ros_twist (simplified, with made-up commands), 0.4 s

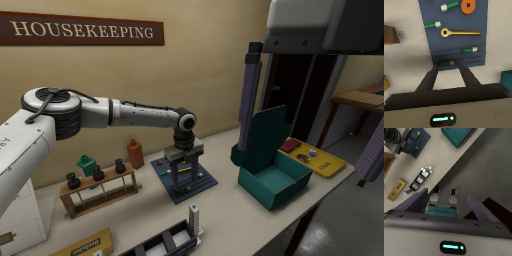R 373 -11 392, 0 0 -100, 0 -100 0, 128. L 553 258 58, 0 1 -100, 84 -55 0, 66. Base. Camera 153 39 518, 80 38 -45, 43 -90 0

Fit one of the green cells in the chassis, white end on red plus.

right_twist: {linear: {x: 0.000, y: 0.000, z: 0.000}, angular: {x: 0.00, y: 0.00, z: 0.00}}
right_gripper: {position: 0.128}
left_twist: {linear: {x: 0.001, y: -0.001, z: -0.002}, angular: {x: 0.00, y: 0.00, z: 0.00}}
left_gripper: {position: 0.066}
cmd_vel: {linear: {x: 0.000, y: 0.000}, angular: {z: 0.000}}
